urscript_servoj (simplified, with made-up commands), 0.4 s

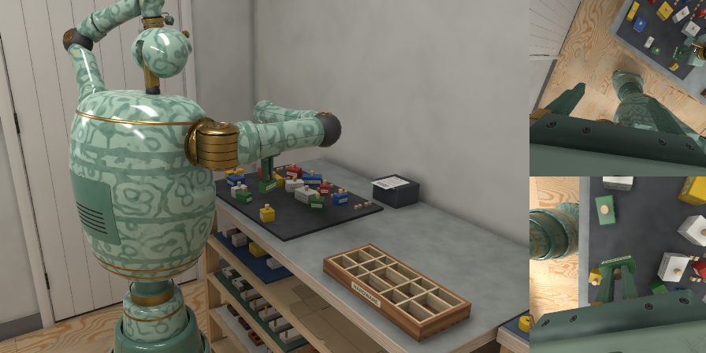R joints 97 25 -92 103 123 -106 18, 449 -71 133, 0 0 -100, 100 7 0, 13. L joints 168 51 -106 110 -93 141 -172, 287 241 485, 10 0 -100, 0 -100 0, 110. Torso joints 336. Base. Camera -712 -1022 680, 72 60 -34, 64 -77 -1
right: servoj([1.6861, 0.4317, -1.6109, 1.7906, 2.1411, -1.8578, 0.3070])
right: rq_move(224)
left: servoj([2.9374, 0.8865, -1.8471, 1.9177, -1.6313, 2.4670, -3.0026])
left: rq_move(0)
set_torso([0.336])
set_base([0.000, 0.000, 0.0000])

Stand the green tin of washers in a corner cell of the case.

right: servoj([1.7188, 0.6647, -1.6249, 1.8133, 2.1651, -1.8539, 0.3474])
right: rq_move(255)
set_base([0.000, 0.000, 0.0001])
